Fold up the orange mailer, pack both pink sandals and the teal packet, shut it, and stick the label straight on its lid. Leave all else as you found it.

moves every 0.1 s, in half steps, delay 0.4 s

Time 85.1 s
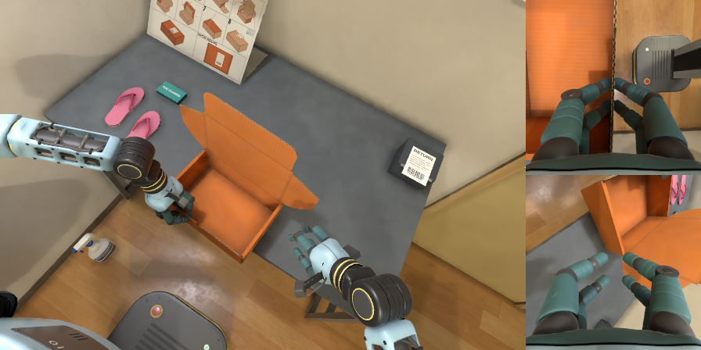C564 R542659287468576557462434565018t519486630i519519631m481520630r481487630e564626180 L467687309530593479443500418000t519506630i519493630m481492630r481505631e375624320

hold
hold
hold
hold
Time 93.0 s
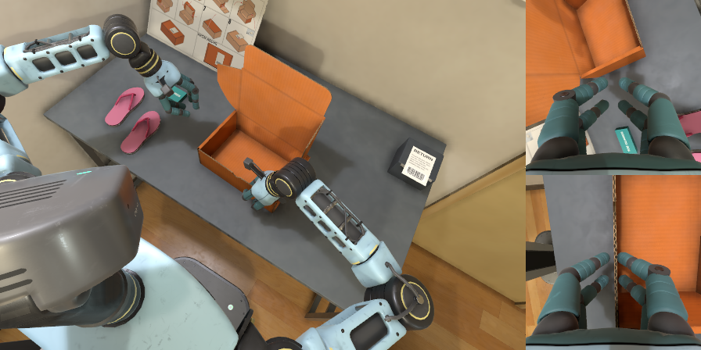C564 R515687326470593522558500581008t519489632i519512632m481515631r481486631e579644254 L468660378552585495424544453013t519515631i519485631m481486631r481515631e373621342

Ri500500499m500496500r500505500 L534502596531528478500
Rt500506497i500491496m500493497r500507496
Rt500517491i500475486m500478487r500522486 L509500516509504495500
Rt500526484i500463473m500465474r500535473
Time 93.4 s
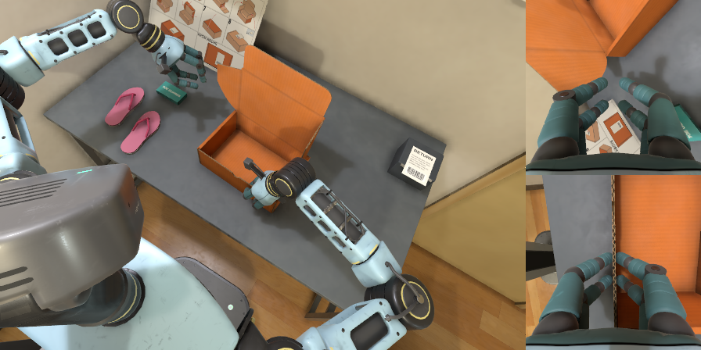C564 R515687326470593522558500581000t518493631i519510632m481511631r481492631e579643254 L473658401567575498426566486014t519515631i519485631m481485631r481515631e380622347

Rt500527481i500461469m500462470r500537469
Rr500536470
Rt500526482i500461469
L501498497
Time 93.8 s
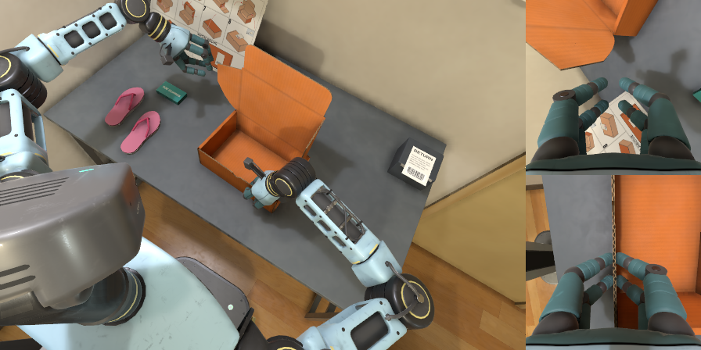C564 R515687326470593522558500581000t518495630i519508630m481508630r481495630e579643254 L476659411572570499430572500014t519515631i519485631m481485631r481515631e388624352

R503500495
hold
hold
R501498497
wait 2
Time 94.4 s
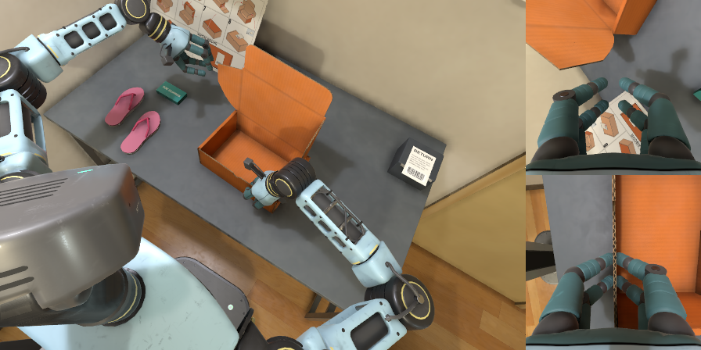C564 R515687326470593522558500582000t518495630i519507630m481508630r481495630e579643254 L476659411572570500430572500014t519515631i519485631m481485631r481515631e388625352

L518496509
R499500498 L536496516
R499506498 L561496500e544494520
R501510497 L572496469e530492510
R501510497 L549496435e491490497
L515494412499498498500e455494483
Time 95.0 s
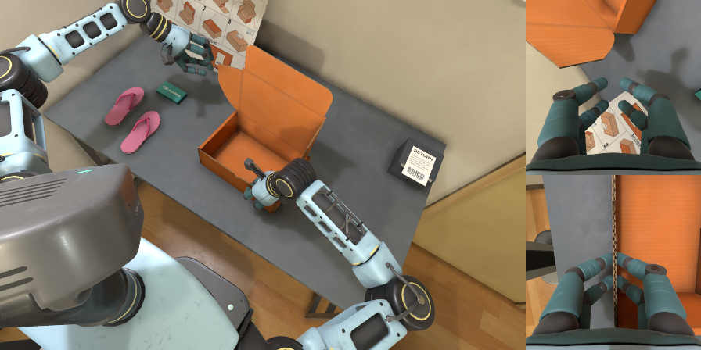C564 R515687326470593522558500582000t518495630i519508630m481508630r481495630e579643254 L477659412572570500430572500014t519515631i519485631m481485631r481515631e389625352

L482500409e432500471
L467504414499498498500e428498464
L471506419500492500500e432500462
L482506420498482501500
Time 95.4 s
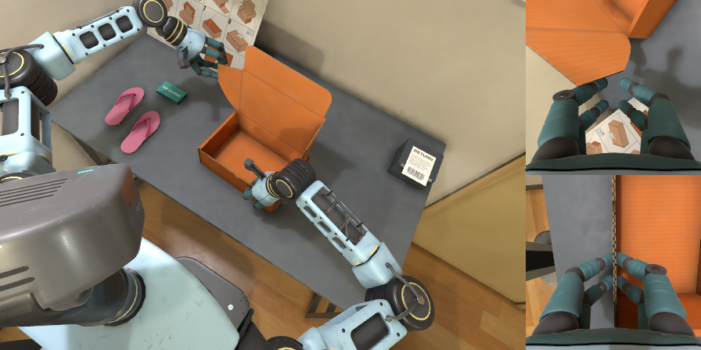C564 R515688326469593522558499582000t519495630i519507630m481508630r481495630e579644254 L487658407572570500430572500014t519515631i519485631m481485631r481515631e394623354

L497504421498472501500
L514498424498466501500
L533492429498462501500
L548490433498456501500
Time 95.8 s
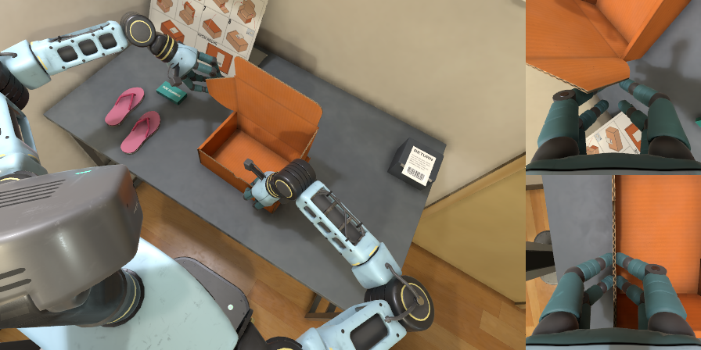C564 R515688326470593522558499582000t519495630i519507630m481508630r481495630e579644254 L482659394572569503431572498014t518515631i519485631m481485631r481515631e382623348

L565488440500442500500
L578486449500428500500i500498501
Rt500525483m500463470 L589486464499414498500
L598488478501408497500i500497502e659468566
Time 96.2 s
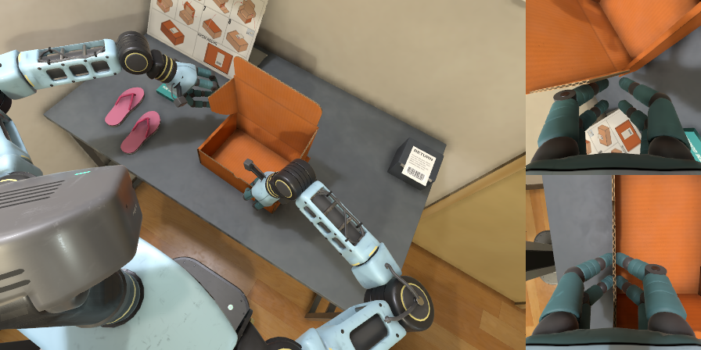C564 R515688326470593522558499582000t519495630i519507630m481508630r481495630e579644254 L484659383570570516432572485012t519515631i519486630m481485631r481515631e376622344

L597494497503406497500
L594498513503412497500
L581502525503428497500
L565506528502446499500i500497501
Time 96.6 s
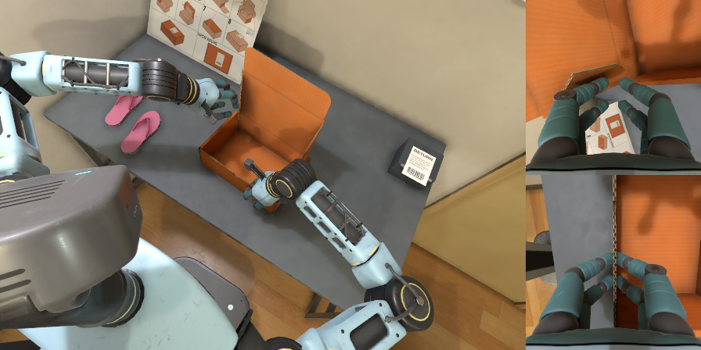C564 R515688326470593522558499581000t519495630i519508630m481507630r481495630e579644254 L496658376558571541442570459012t519515631i519486630m481485631r481515631e385620350

L541506523502466499500
L516502505502484499500
L478496469502506499500
L442490434498524501500e429490499
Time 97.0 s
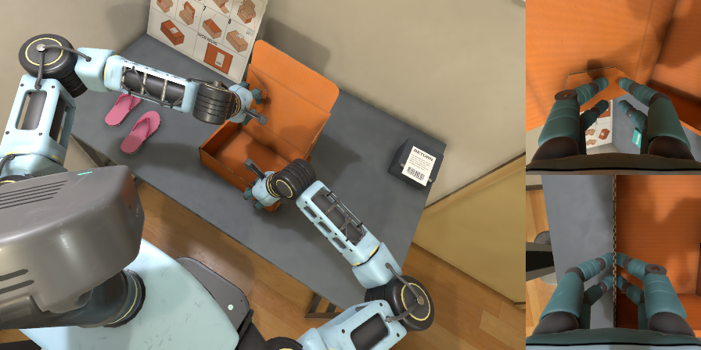C564 R515688326470593522558499581000t519495630i519508630m481507630r481495630e579644254 L510658379534570563467572438013t519515631i519486631m481485631r481515631e413616357

R499504496 L412484410487524506500
R499500496 L393482403477518513500t500506500i500491500m500494500r500506500
L383490413470518524500t500518500i500477499m500482500r500518500
L374502430470526530500t500528500i500463496m500471500r500528500
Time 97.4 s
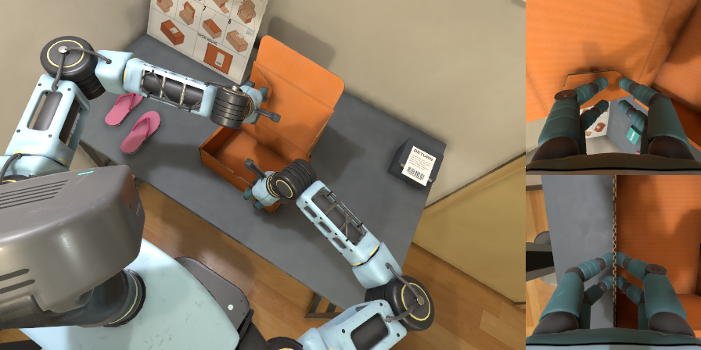C564 R515688326469593522558499581000t519495630i519508630m481507630r481495630e579644254 L511658378529569566472572436013t519515631i519485631m481485631r481515631e422617357

L369520463475544535500t500525500i500471498m500473500r500526500
L368536493480562538500i500486500
L368550513485574538500i500498501
L370554521486580538500i500502501
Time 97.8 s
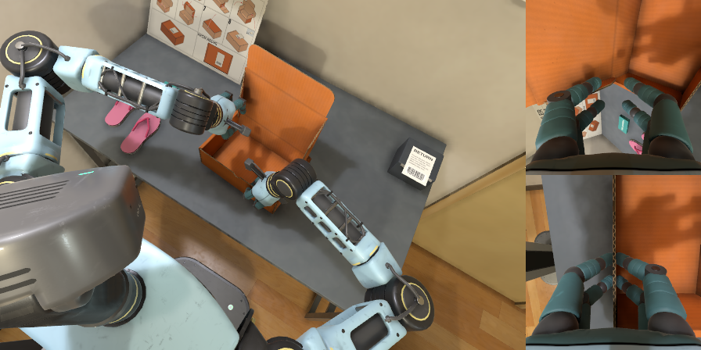C564 R515688326469593522558500581000t519495630i519507630m481507630r481495630e579644254 L495656364532578554460562433039t519526632i519471632m481476631r481525631e406615356

R499500498 L371556523488582535500i500502500
L372556525490582535500
L372556525490582535500
L374556524490582536500
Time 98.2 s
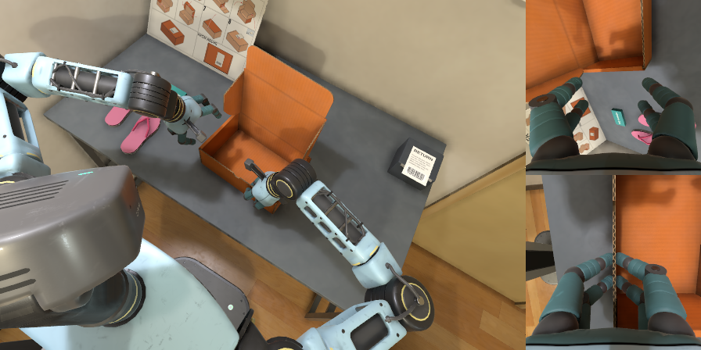C564 R515688326470593522558500581000t519495630i519507630m481507630r481495630e579644254 L474662362529589535429545446079t519546631i519451631m481454631r481546631e385618349

L374556524488584537500
L374558524488584537500
L374558524488584537500
L379554523490578535500
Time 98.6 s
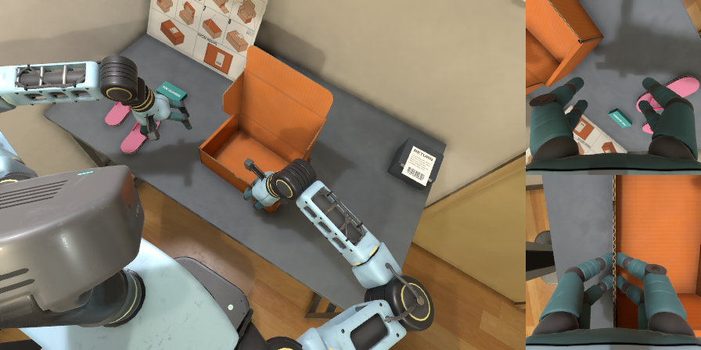C564 R515688326470593522558500581000t519495630i519507630m481507630r481495630e579644254 L453671365524596517405527482077t519547631i519453631m481453631r481547631e368623337

L412538514493556525500
L450520507496532516500
hold
hold
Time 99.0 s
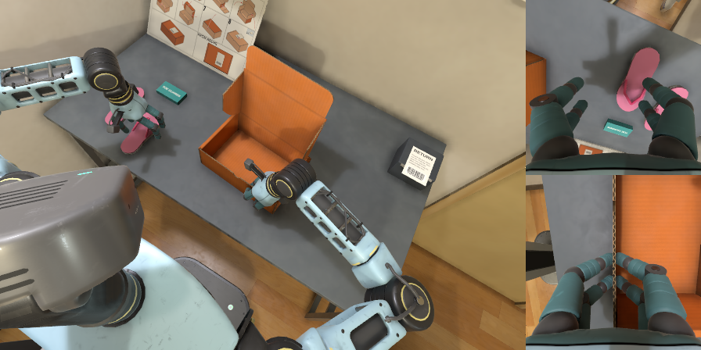C564 R515688326470593522558500581000t519495630i519507630m481507630r481495630e579644254 L433681369509600503404508527077t519547631i519453631m481453631r481547631e362625330

hold
hold
Rt500513493i500478487m500478487r500521487 L497546497
Rt500499500i500499500m500499500r500499500 L492586496
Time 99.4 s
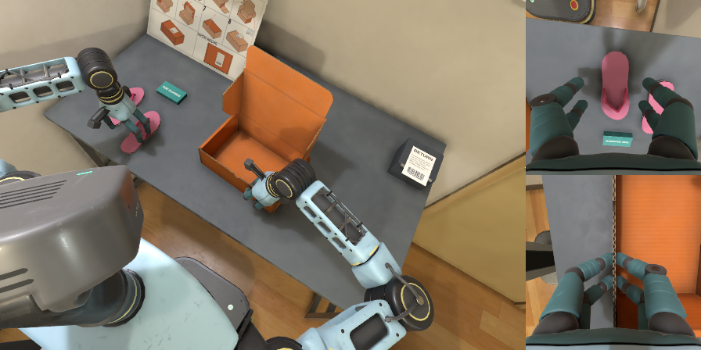C564 R515688326470593522558500581000t519495630i519507630m481507630r481495630e579644254 L424684371501600500410501544077t519547631i519453631m481453631r481547631e360625328

Rt500498500i500502500m500502500r500498500 L492594496
Rt500496500i500504500m500504500r500496500 L494570495t500495500i500506500m500506500r500494500
Rt500489500i500510500m500511500r500489500 L497538497t500489500i500512500m500512500r500488500
R501496497t500487500i500513500m500513500r500487500 L499518496t500489500i500512500m500512500r500488500
R506480494t500491500i500508500m500508500r500490500 Lt500489500i500512500m500512500r500488500
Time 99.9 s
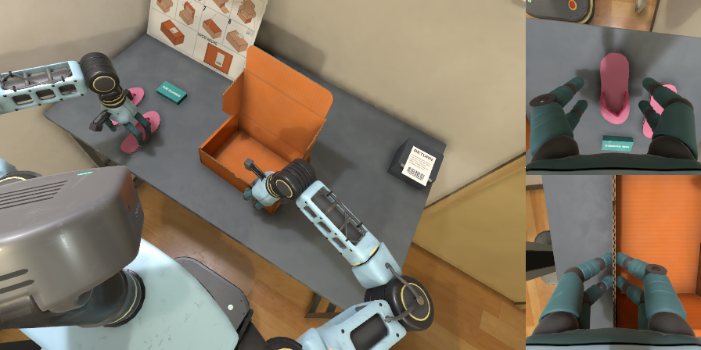C564 R515688326470593522558500581000t519494630i519508631m481508630r481494630e579644254 L424690371500600500410500545077t519547631i519453631m481453631r481547631e361625328

R513460488t500496500m500503500 Lt500489500i500512500m500512500r500488500
R525430480t500499501m500500501r500498501 Lt500499500i500502500m500504500r500496500
R539406471499500498500t500497501i500503500m500503501r500497501e520454475 Lt500499499i500505499m500509499r500491499
R565400461493500492500e524442468 Lt500495498i500511498m500514497r500486497
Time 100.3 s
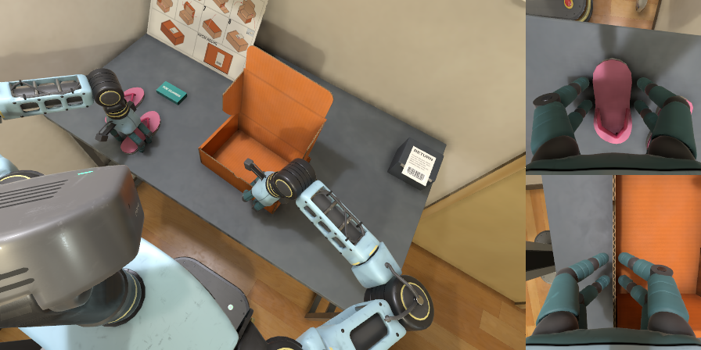C564 R515688326470593522558500581017t519484630i519517631m481517630r481485630e579644254 L423699371500600500410500545059t519538631i519462631m481462631r481538631e361626329

R590408451489500485500m500502500
R613422444483502478500
R624432441480502475500t500499500r500499500 L501496497i500509498m500513498r500486498
R630436439479502471500 L501486497
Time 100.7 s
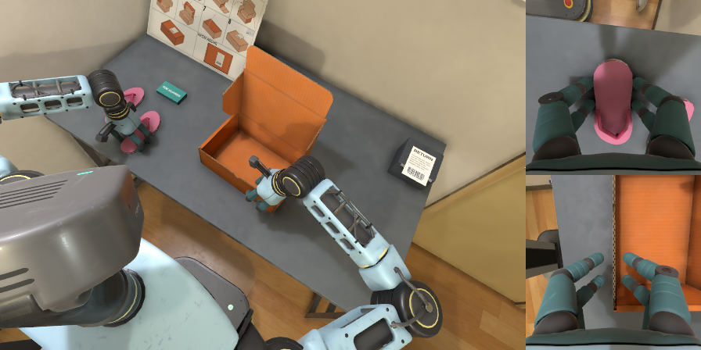C564 R518679323470593522558500581025t519479631i519521631m481521631r481479631e581640251 L423699371500600500410500545049t519533631i519467631m481464632r481536632e361626329

R629438437479500471500 L499470498
R629438437478500469500 L500432500
R623444439479500471500e505460463 L499402498e496492495
R591458455483502478500e504466474 L499412498e496494493
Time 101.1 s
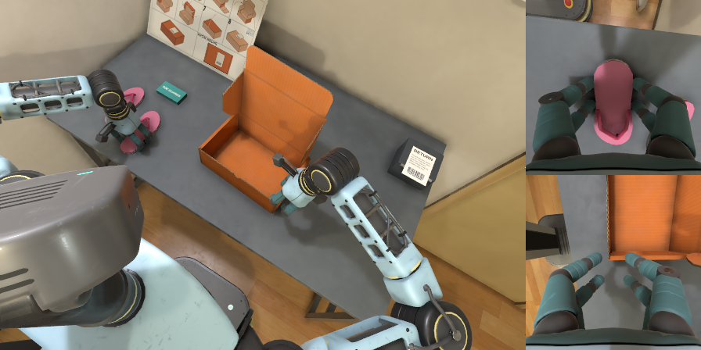C564 R534665315479597516559499581030t519477631i519523631m481523631r481478631e585631244 L423699371500600500410500545047t519532631i519468631m481465631r481535631e361626329

L499446496e499496498
L499478498e501500502
R505498496 Le501500502
hold
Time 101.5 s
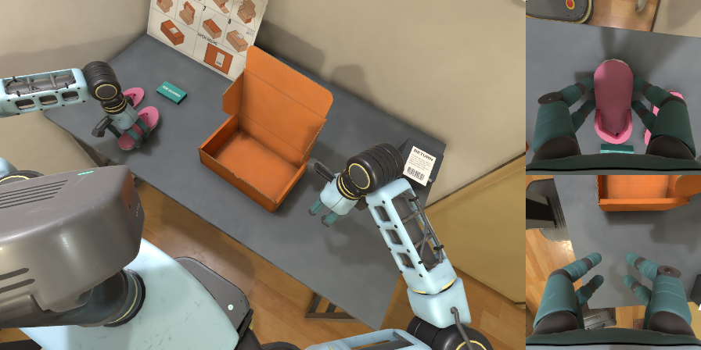C564 R555656306495600505559499581030t519477631i519523631m481523631r481477631e587625236 L423691371500600500410500544047t519532631i519468631m481465631r481535631e360625328

hold
L547482483499478504500
L595468469499458509500e558494572
L635456456497440511500
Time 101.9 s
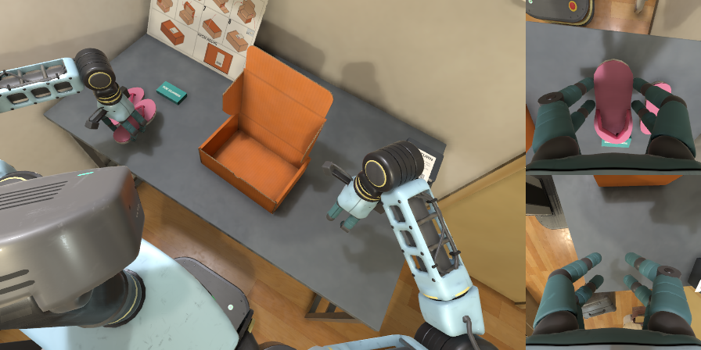C564 R562653303500600500559500580030t519477631i519523631m481523631r481477631e587623234 L423684371500600500410500545047t519532631i519468631m481465631r481535631e360625327

L648452452496434514500
L650450452496432514500
L650450450495432512500
L650452450497432511500e648452574
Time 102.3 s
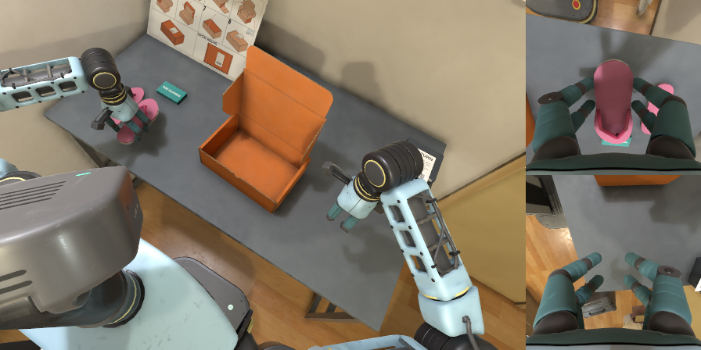C564 R562653303501600500559500580030t519477631i519523631m481523631r481477631e587622234 L428682369499600500407499536047t519532631i519468631m481465631r481535631e363625331

L652458449497432511500
L652464449498430513500
L654472448498430513500
L654484448497430511500
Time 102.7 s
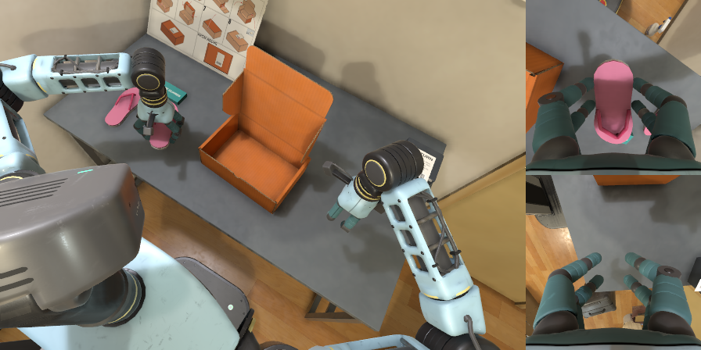C564 R562653303500600500559500580030t519477631i519523631m481523631r481477631e587622234 L452675362491599495400491500047t519532631i519468631m481465631r481535631e382624348

L654492448497432511500e660488497
L656498448497432509500e655490481
L650506452497434509500
L625536466498446507500
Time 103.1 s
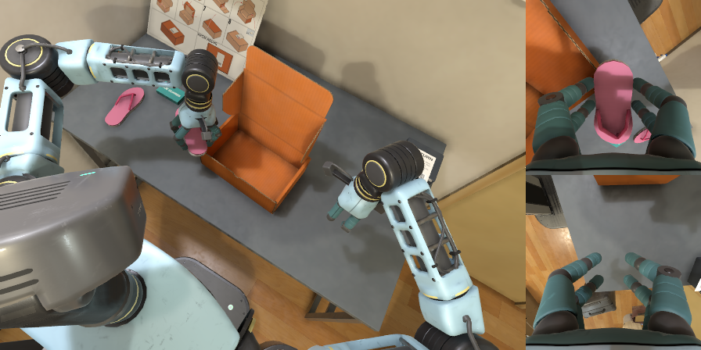C564 R562653303500600500559500580030t519477631i519523631m481523631r481477631e587623234 L477669354486598490409483463047t519532631i519468631m481465631r481535631e408616357

L591570484499462504500
L551602497
L519618500
L502614499501496497500
